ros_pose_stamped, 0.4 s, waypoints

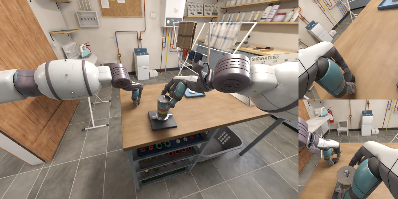R 622 -100 1002, -2 57 -82, 100 4 0, 49, tips 22 10 153, 22 105 155, 8 54 93. L 774 46 881, 1 0 -100, -95 32 0, 16, tips 22 -33 153, 23 -82 155, 9 -56 79. Base. Camera 253 -5 1288, 80 -4 -60, -5 -100 0
right_pose: {position: {x: 0.6220, y: -0.1003, z: 1.0017}, orientation: {x: -0.661, y: -0.688, z: -0.208, w: 0.216}}
right_gripper: {position: 0.0491}
right_thumb: {thumb_x: 0.0217, thumb_y: 0.0105, thumb_z: 0.1534}
right_index: {index_x: 0.0216, index_y: 0.1054, index_z: 0.1546}
right_middle: {middle_x: 0.0084, middle_y: 0.0545, middle_z: 0.0930}
left_pose: {position: {x: 0.7740, y: 0.0457, z: 0.8806}, orientation: {x: -0.584, y: 0.812, z: 0.000, w: 0.003}}
left_gripper: {position: 0.0158}
left_thumb: {thumb_x: 0.0222, thumb_y: -0.0328, thumb_z: 0.1532}
left_index: {index_x: 0.0229, index_y: -0.0821, index_z: 0.1547}
left_middle: {middle_x: 0.0086, middle_y: -0.0558, middle_z: 0.0790}
base: {forward: 0.0000, left: 0.0000, turn_left: 0.000}

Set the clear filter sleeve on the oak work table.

right_pose: {position: {x: 0.6221, y: -0.0983, z: 0.9997}, orientation: {x: -0.661, y: -0.688, z: -0.208, w: 0.216}}
right_gripper: {position: 0.0403}
right_thumb: {thumb_x: 0.0216, thumb_y: 0.0167, thumb_z: 0.1534}
right_index: {index_x: 0.0216, index_y: 0.0985, index_z: 0.1546}
right_middle: {middle_x: 0.0084, middle_y: 0.0545, middle_z: 0.0932}
left_pose: {position: {x: 0.7740, y: 0.0457, z: 0.8806}, orientation: {x: -0.584, y: 0.812, z: 0.003, w: 0.002}}
left_gripper: {position: 0.0172}
left_thumb: {thumb_x: 0.0222, thumb_y: -0.0318, thumb_z: 0.1532}
left_index: {index_x: 0.0229, index_y: -0.0831, index_z: 0.1547}
left_middle: {middle_x: 0.0086, middle_y: -0.0559, middle_z: 0.0790}
base: {forward: 0.0001, left: 0.0001, turn_left: 0.000}
